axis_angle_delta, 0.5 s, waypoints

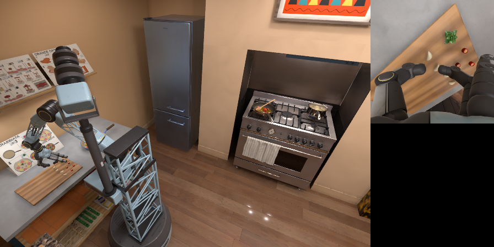R 675 218 70, -10 -12 -99, -62 -77 16, 26, tips 0 -26 158, 30 116 164, 0 23 160, -30 120 161. Base. Camera -881 619 1288, 41 -71 -57, -87 -50 0

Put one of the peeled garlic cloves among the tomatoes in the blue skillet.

position: 0.4 -0.4 -1.4; rotation: 0.03 -0.01 1.00 1.6; gripper: 2.7; thumb: 0.0 0.0 0.0; index: 0.0 0.6 -0.5; middle: 0.0 0.0 0.0; ring: 0.0 0.3 -0.3
base: 0.0 0.0 0.0
